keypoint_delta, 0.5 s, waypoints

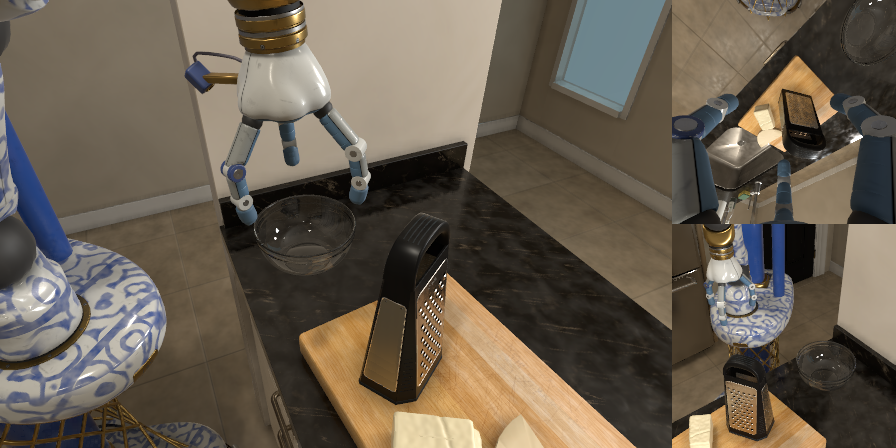R -44 267 416, 8 100 1, 75 -6 66, 114, tips 0 -65 147, 56 33 147, -56 33 147. Camera 650, -1 61 79, 100 1 0

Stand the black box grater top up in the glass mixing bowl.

R558512498498510578550482430t500501500i499499499m501499499
